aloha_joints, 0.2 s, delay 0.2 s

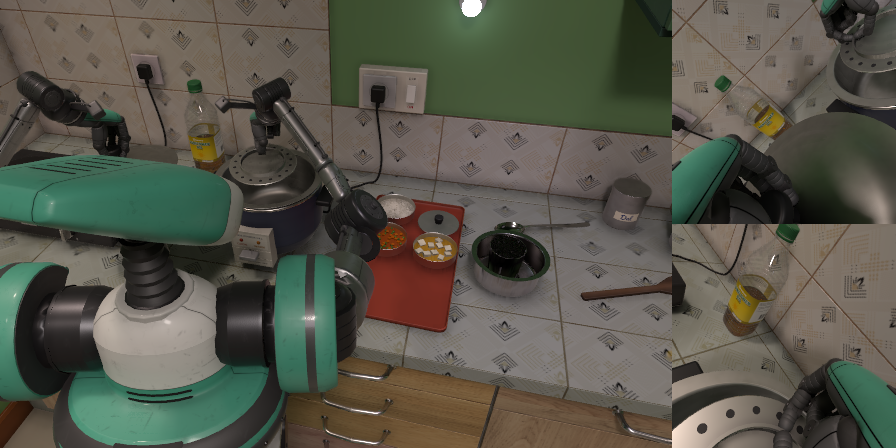R joints 83 16 -46 69 49 -85 25, 656 -62 223, -3 8 -100, 97 24 -1, 0, tips 18 38 106, 19 52 108, 7 45 63, -10 43 56, -22 42 51. L joints 83 52 -41 102 75 -95 15, 525 229 301, 2 3 -100, -91 41 -1, 15, tips 15 -29 124, 21 -58 125, 5 -60 125, -13 -56 122, -27 -57 110. Torso joints 264. Base. Camera -441 -244 879, 78 0 -63, -2 -100 -2
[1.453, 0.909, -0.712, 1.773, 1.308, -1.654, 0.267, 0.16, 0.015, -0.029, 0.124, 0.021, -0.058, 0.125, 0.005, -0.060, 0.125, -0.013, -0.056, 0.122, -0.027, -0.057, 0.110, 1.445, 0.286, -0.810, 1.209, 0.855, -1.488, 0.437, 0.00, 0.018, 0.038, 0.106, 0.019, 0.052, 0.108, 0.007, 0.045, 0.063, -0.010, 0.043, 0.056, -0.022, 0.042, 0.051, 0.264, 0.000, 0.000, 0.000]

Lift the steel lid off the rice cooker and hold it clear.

[1.451, 0.911, -0.711, 1.774, 1.309, -1.653, 0.267, 0.00, 0.010, -0.042, 0.120, 0.021, -0.056, 0.124, 0.005, -0.050, 0.121, -0.012, -0.051, 0.120, -0.027, -0.058, 0.110, 1.268, 0.380, -0.855, 1.332, 0.801, -1.308, 0.475, 0.01, 0.019, 0.056, 0.094, 0.023, 0.034, 0.093, 0.007, 0.045, 0.063, -0.010, 0.044, 0.055, -0.021, 0.041, 0.052, 0.264, 0.000, 0.000, 0.000]
